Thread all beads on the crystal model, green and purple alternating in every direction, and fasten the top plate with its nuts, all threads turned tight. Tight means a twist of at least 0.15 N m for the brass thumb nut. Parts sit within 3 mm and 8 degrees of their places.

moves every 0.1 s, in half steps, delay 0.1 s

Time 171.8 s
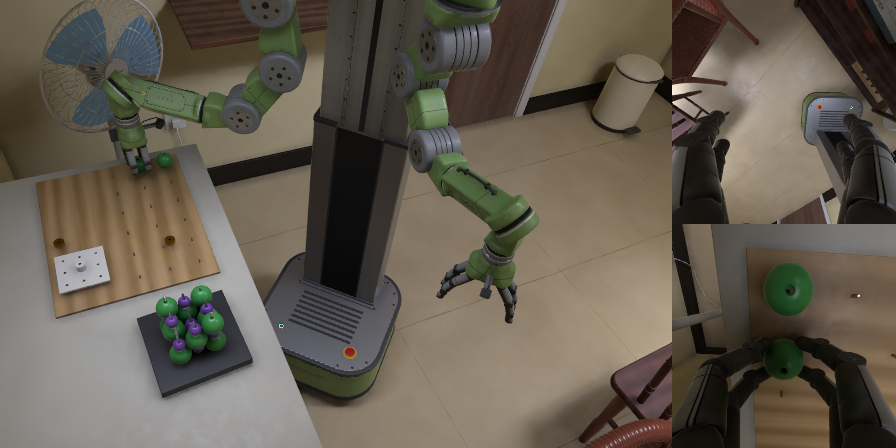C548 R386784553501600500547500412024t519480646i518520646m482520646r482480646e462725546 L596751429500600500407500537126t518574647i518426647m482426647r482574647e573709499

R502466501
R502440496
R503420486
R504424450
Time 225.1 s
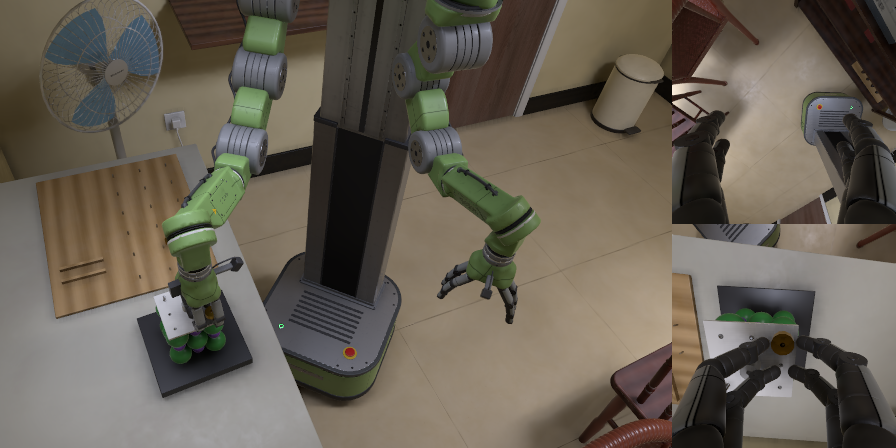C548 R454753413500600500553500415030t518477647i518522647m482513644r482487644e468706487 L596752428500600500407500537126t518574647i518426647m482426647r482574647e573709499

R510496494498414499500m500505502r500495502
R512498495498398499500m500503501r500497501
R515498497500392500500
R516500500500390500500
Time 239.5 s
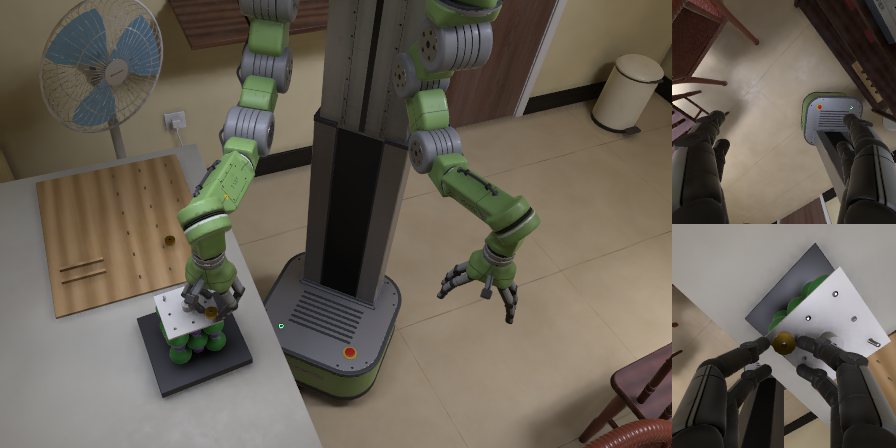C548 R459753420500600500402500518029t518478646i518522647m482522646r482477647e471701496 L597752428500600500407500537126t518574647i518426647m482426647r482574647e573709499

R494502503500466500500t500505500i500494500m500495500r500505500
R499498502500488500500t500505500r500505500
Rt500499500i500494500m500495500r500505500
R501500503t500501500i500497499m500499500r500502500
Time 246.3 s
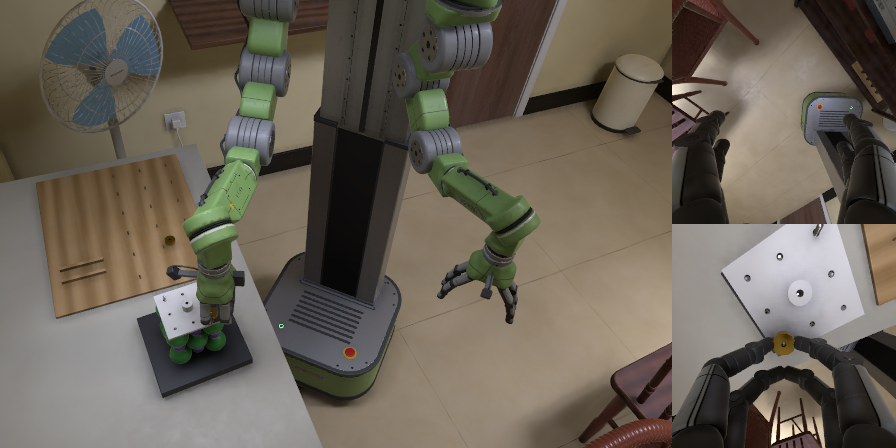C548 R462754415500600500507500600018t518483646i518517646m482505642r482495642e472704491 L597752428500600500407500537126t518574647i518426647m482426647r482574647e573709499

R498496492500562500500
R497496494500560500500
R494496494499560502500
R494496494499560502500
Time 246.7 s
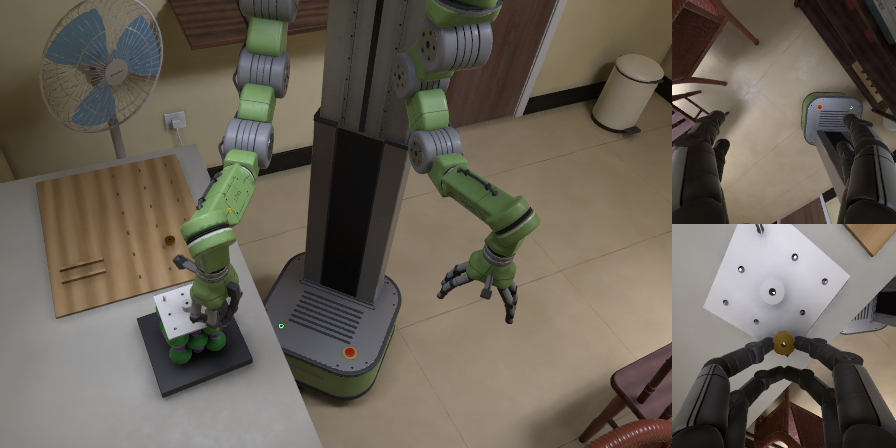C548 R462754413500600501552499585018t518483646i518517646m482505642r482495642e471703489 L596752428500600500407500537126t518574647i518426647m482426647r482574647e573709499

R493496496500558500500
R493496496498558499500
R492496498499558502500
R491496500499558502500
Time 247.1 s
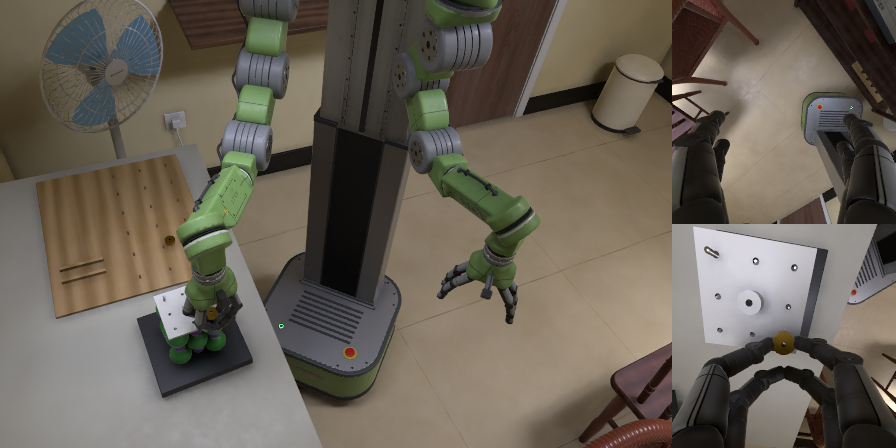C548 R460754411500600500584500555018t518483646i518517646m482505642r482495642e471704487 L596752428500600500407500537126t518574647i518426647m482426647r482574647e573709499

R491496500500560500500
R491496500500560500500
R490496502500558500500
R490496502500558500500
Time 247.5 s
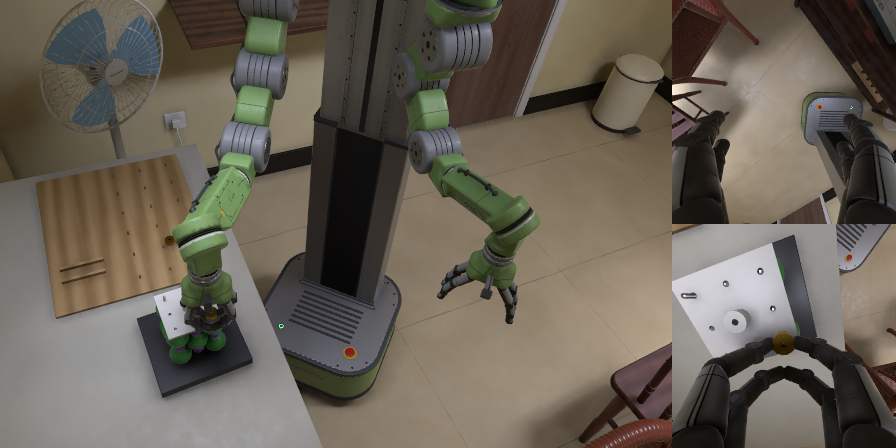C548 R458754411500600500599500513018t518483646i518517646m482505642r482495642e470704486 L596752428500600500407500537126t518574647i518426647m482426647r482574647e573709499

R492496502500558500500
R491496504500560500500
R491496504500560500500
R493496505500550500500
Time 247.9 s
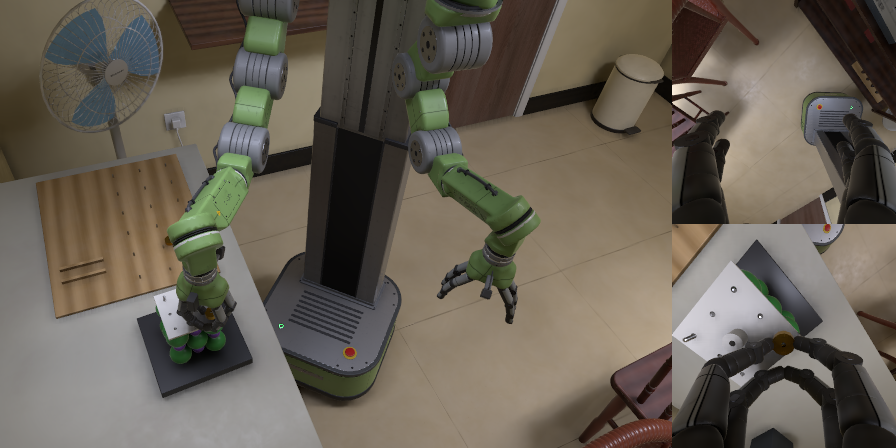C548 R456754411500600500595500470018t518483646i518517646m482505642r482495642e469705486 L596752428500600500407500537126t518574647i518426647m482426647r482574647e573709499

R495496504500536500500
R497496505500524500500
R498496504500516500500
R498496504500510500500
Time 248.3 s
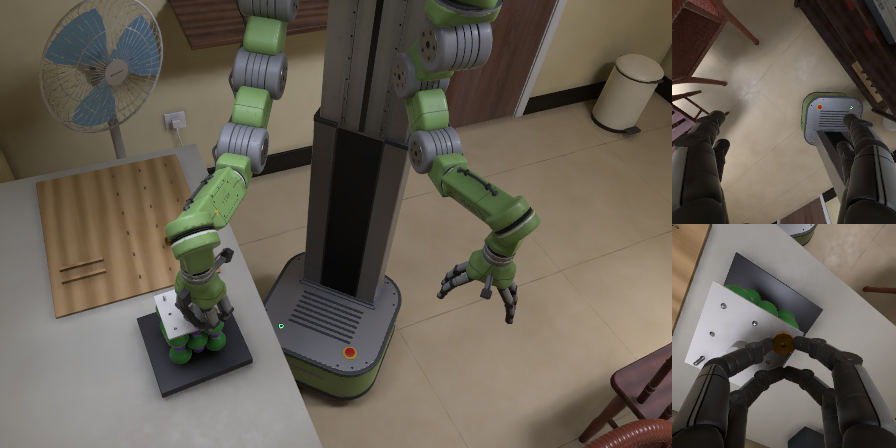C548 R455754411500600500585500447018t517483646i518517646m482505642r482495642e469705487 L596752428500600500407500537126t518574647i518426647m482426647r482574647e573709499

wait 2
Rt501514494i499479491m500488494r500512494
Rt500503499i500495499m500497499r500503499
Rt500499500i500501500m500501500r500499500
Rt500499500i500501500m500501500r500499500
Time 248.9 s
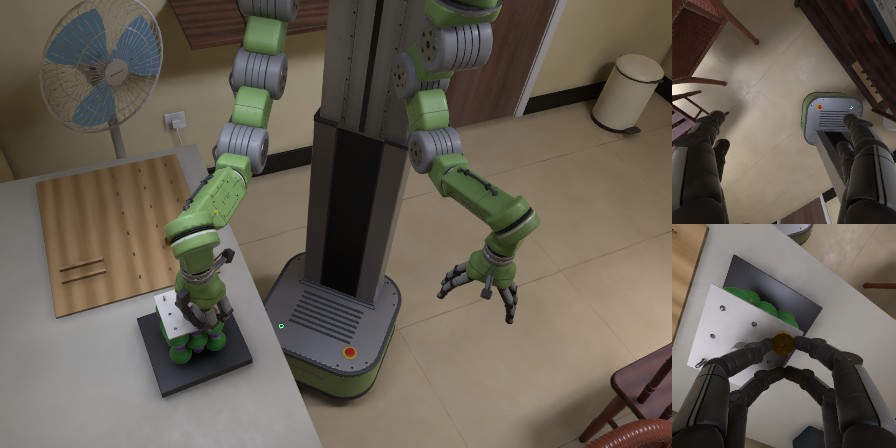C548 R455754411500600500584500445020t517482646i518517647m482506642r482494642e469705487 L597752428500600500407500537126t518574647i518426647m482426647r482574647e573709499

Rt500499500i500501500m500501500r500499500
Rt500498500i500502500m500502500r500498500
Rt500497500i500503500m500503500r500497500
hold
Rt501499500m500508502r500492502
Rm500510503r500490503
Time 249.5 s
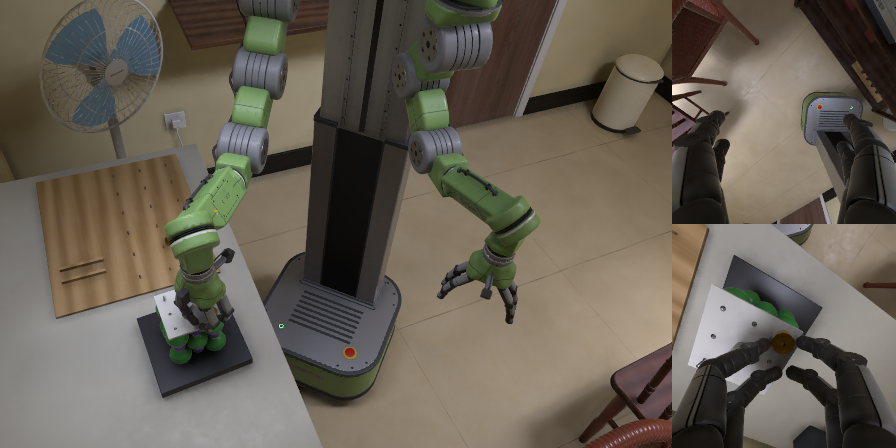C548 R455754411500600500583500445028t517478646i518522647m482510642r482490643e468705487 L597752428500600500407500537126t518574647i518426647m482426647r482574647e573709499

Rm500510503r500491503
Rm500507502r500494502
Rr500496501
hold
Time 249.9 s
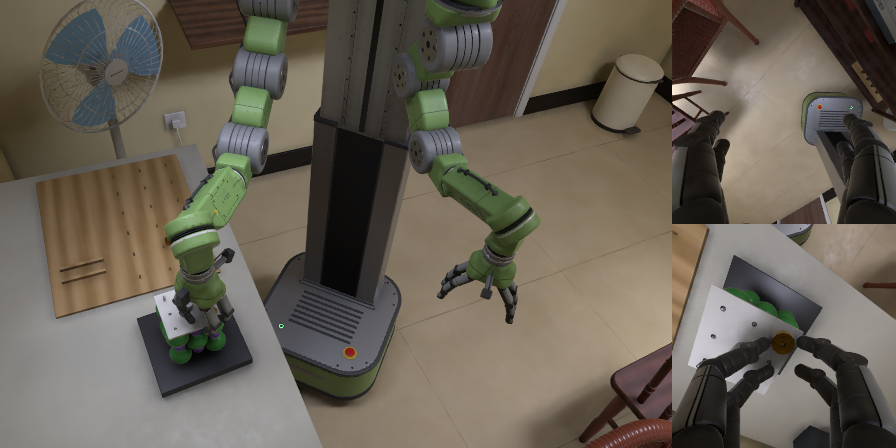C548 R455754411500600500583500445028t518478646i518522647m482521646r482479646e468705487 L597752428500600500407500537126t518574647i518426647m482426647r482574647e573709499

Rm500502501
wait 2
R501498503500490500500
R502496501500480500500
R504496500500476500500
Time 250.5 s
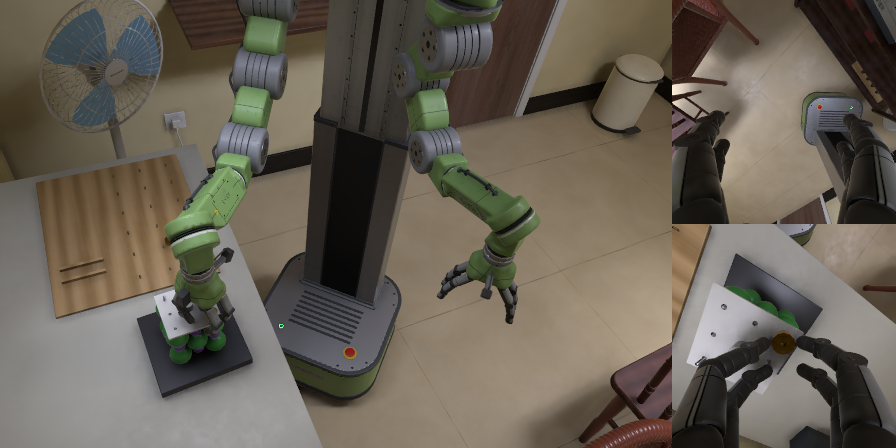C548 R455753411500600500586500449028t518478646i518522647m482523647r482478646e468705487 L597752428500600500407500537126t518574647i518426647m482426647r482574647e573709499

R504498500500476500500t500501500i500498500m500499500
R502500501500482500500t500506500i500495500m500493500r500506500
R501500503500490500500t500510500i500495500m500490500r500510500
R501500503500494500500t500505500i500495500m500495500r500504500
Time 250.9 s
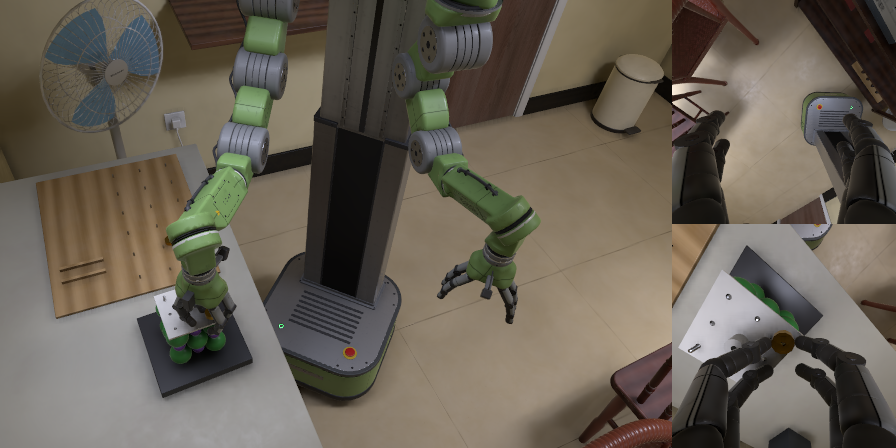C548 R456754411500600500593500463023t518481647i518519647m482519647r482481646e469704486 L597752428500600500407500537126t518574647i518426647m482426647r482574647e573709499

Rt500499500i500499500m500495500r500504501
Rt500507497i500490496m500492497r500507497
Rt500517494i500478491m500480491r500519492
Rt500525489i500468484m500472484r500528484
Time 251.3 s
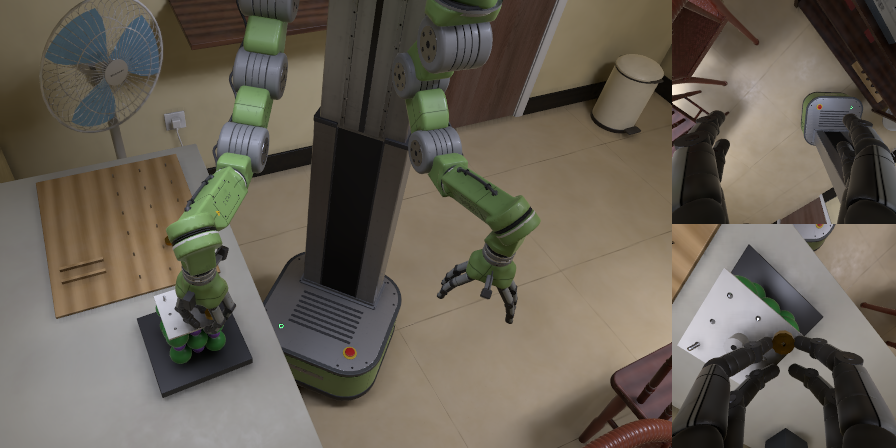C548 R456754411500600500593500465020t518482647i518518647m482510645r482489645e469704486 L596752428500600500407500537126t518574647i518426647m482426647r482574647e573709499

Rt500525488i500468483
R498498504500510500500i500469484m500480488r500520488
R495498504500536500500t500523489m500481489r500519489
R494498508500558500500
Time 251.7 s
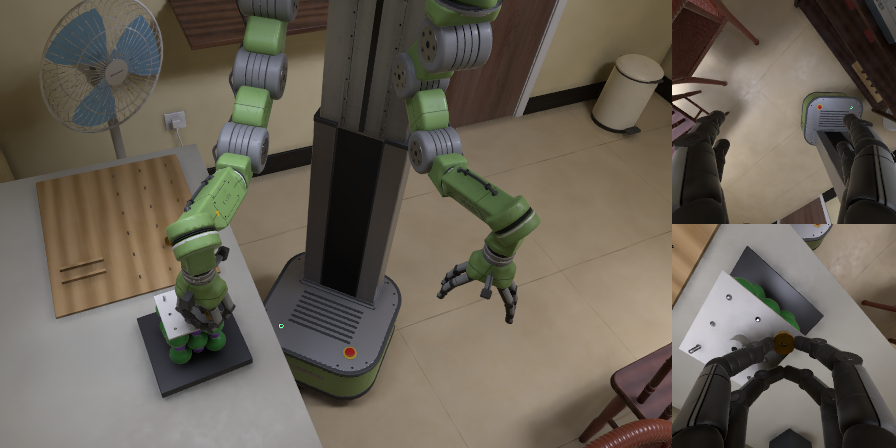C548 R456754411500600500591500458018t518483646i518517646m482505643r482494642e469704486 L596752428500600500407500537126t518574647i518426647m482426647r482574647e573709499

R493498510498568499500
R494498508498562499500
R497498505500536500500
hold
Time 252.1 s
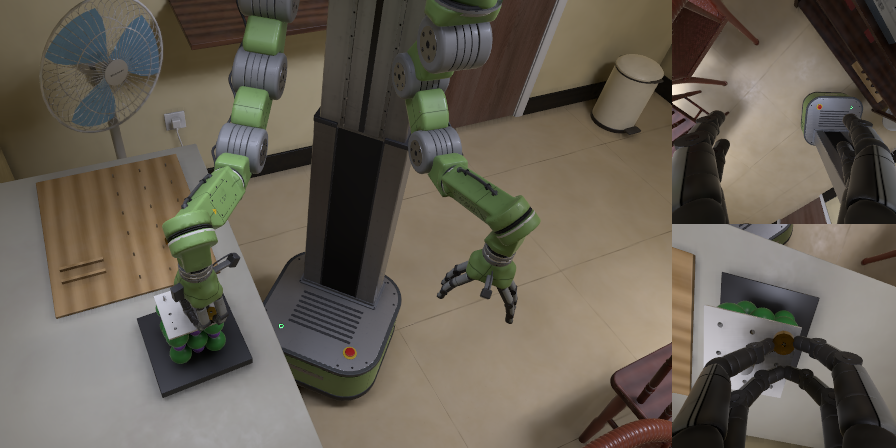C548 R454754412500600500564500424018t517483646i518517646m482505643r482494643e468706487 L596752429500600500407500537126t518574647i518426647m482426647r482574647e573709499

hold
Rt501521490i500472486m500483490r500517490
Rt501510496i500487495m500492496r500508496
Rt500499500i500500501m500500501r500500501
Ri500501500m500501500r500499500
Rt500499500i500502500m500501500r500499500
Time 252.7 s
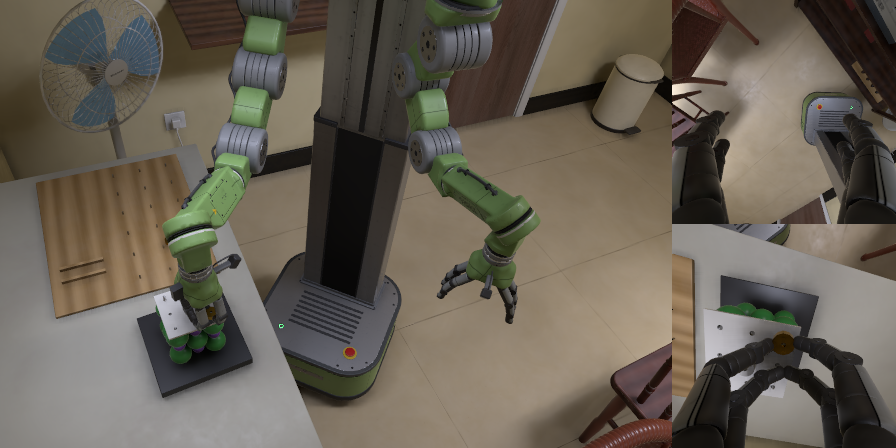C548 R454754412500600500563500423020t517482647i518517647m482506643r482493643e468706487 L596752429500600500407500537126t518574647i518426647m482426647r482574647e573709499

Rt500499499i500502499m500502499r500498499
Rt500497500i500504500m500503500r500497500
Rt501496500i500504500m500511502r500490502
Ri500502500m500512503r500489503
R498498504t501500500i500501500m500511503r500490503
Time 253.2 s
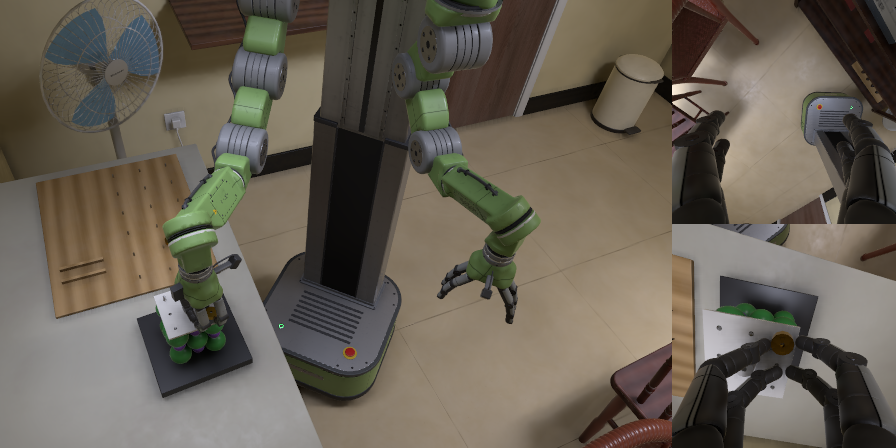C548 R454754412500600500563500422028t517478647i518522646m482510644r482489644e468706487 L597752428500600500407500537126t518574647i518426647m482426647r482574647e573709499

Rt501501500
Rm500504501r500497501
Rr500498500
Rr500498500
Rr500498500
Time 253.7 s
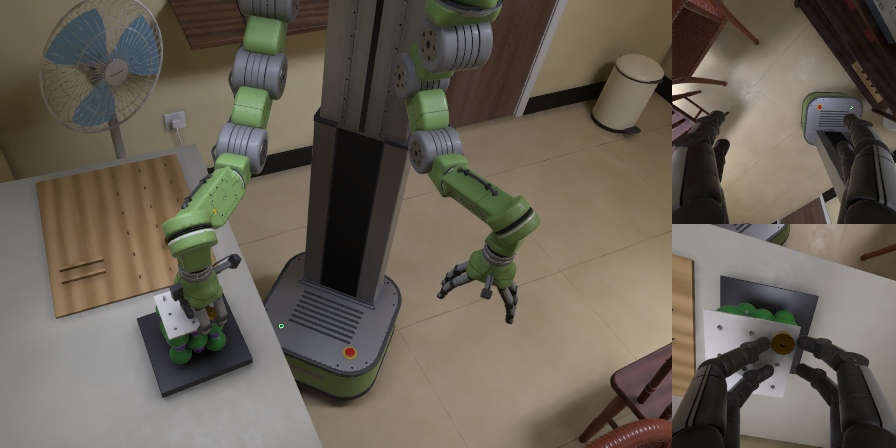C548 R454754412500600500563500422029t518477647i518522646m482522647r482479646e468706487 L597752428500600500407500537126t518574647i518426647m482426647r482574647e573709499

Rr500497501
hold
hold
R500500504
hold
Rr500497500
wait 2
R500484504
R500470504
R499464502
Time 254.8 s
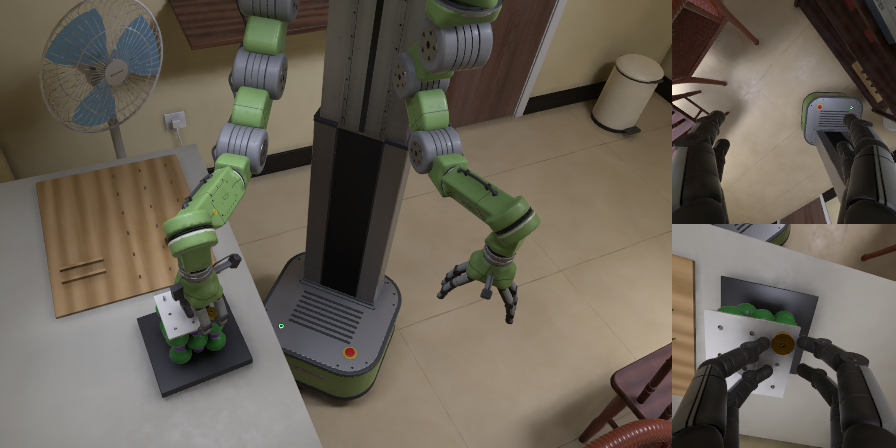C548 R454753413500600500563500423029t518477647i518522646m482522647r482477646e468706487 L597752428500600500407500537126t518574647i518426647m482426647r482574647e573709499

R499470502r500501500
R499480502
hold
Rr500501500
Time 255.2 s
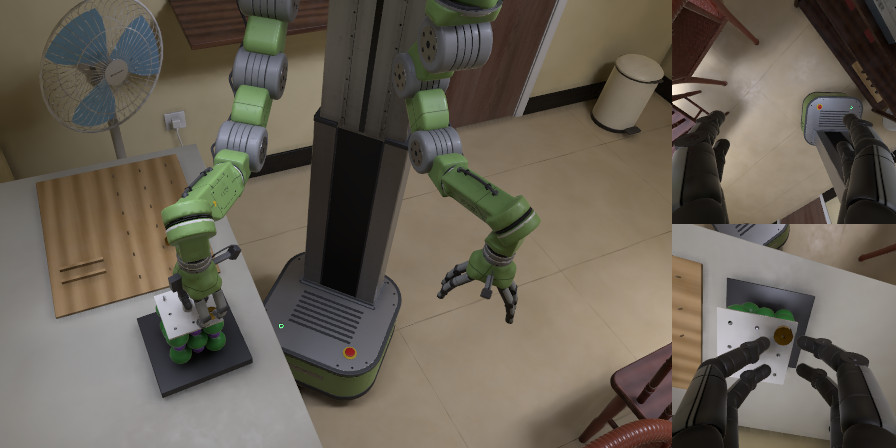C548 R454747413500600500563500422029t518477647i518522646m482522647r482476646e468704486 L597752429500600500407500537126t518574647i518426647m482426647r482574647e573709499

hold
B500501500
B500508500
B500521500
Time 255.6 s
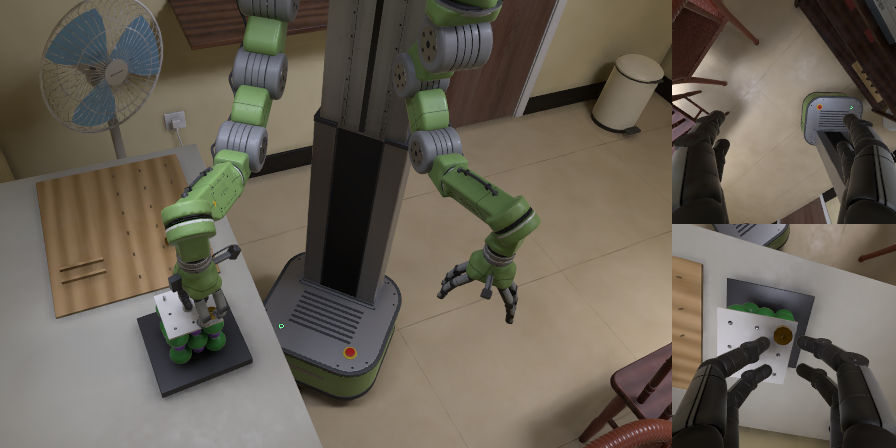C548 R454747412500600500563500422029t518477647i518522646m482522647r482477646e468704486 L597752428500600500407500537126t518574647i518426647m482426647r482574647e573709499

B500534500
B500543500
B500547500
B500545500
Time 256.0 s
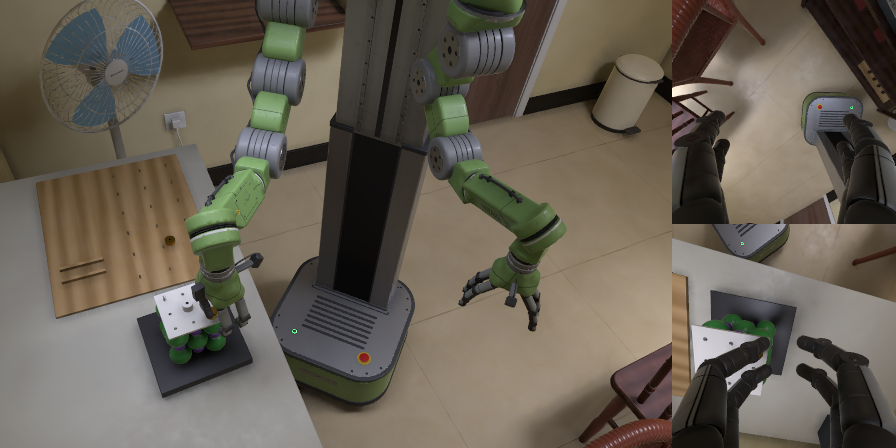C548 R468747407501600500563500422029t518477647i518522646m482522647r482477646e480704481 L611751423500600500407500537126t518574647i518426647m482426647r482574647e585709494

B500538500
B500527500
B500513500
hold
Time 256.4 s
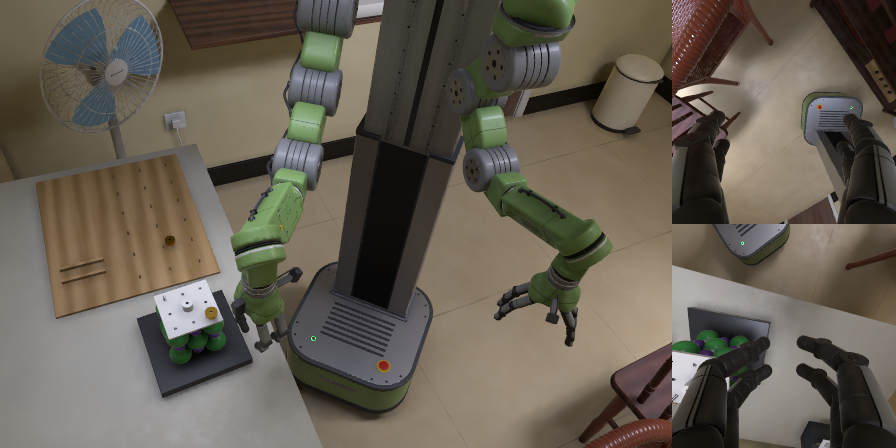C548 R484747401500600500563501422029t518477647i518522646m482522647r482477646e495704475 L626752417499600500407499537126t518574647i518426647m482426647r482574647e601709488

hold
hold
hold
hold
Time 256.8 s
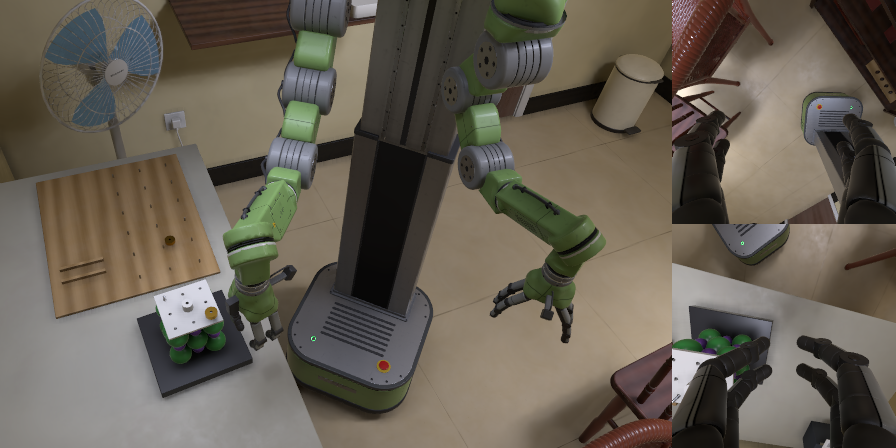C548 R481747402501600500563500422029t518477647i518522646m482522647r482477646e496704475 L623751418501600500407500537126t518574647i518426647m482426647r482574647e601709488

hold
hold
hold
hold
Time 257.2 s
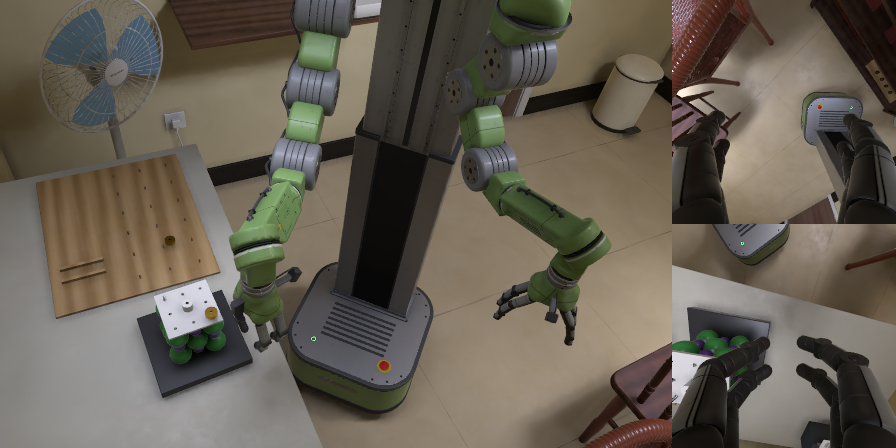C548 R483747401500600500563500422029t518477647i518522646m482522647r482477646e496704475 L625752417500600500407500537126t518574647i518426647m482426647r482574647e601709488

R484498521500496500500m500501500
R472498540500492500500
R456498561498488499500
R443500578500482500500
